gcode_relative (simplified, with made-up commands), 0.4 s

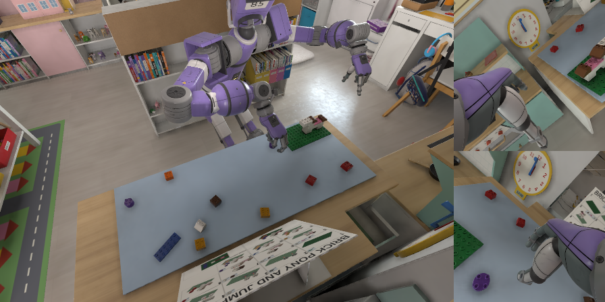R 466 -176 110, 0 0 -100, 99 -12 0, 51, tips 15 13 124, 23 80 125, 6 80 126, -10 40 66. L 500 311 162, 0 0 -100, -90 43 0, 71, tips 15 12 123, 15 -104 124, 6 -44 74, -10 -41 66. Base. Camera 789 -665 753, -51 38 -77, 65 76 -5

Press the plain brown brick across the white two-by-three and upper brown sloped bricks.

T1 G91 G1 X-1.2 Y-95.8 Z-11.4 A0.0 B-0.2 C3.7 S50.5
T1 M100 (thumb) -0.1 1.0 0.0
T2 G91 G1 X0.0 Y0.0 Z0.0 A0.0 B0.0 C0.0 S71.2
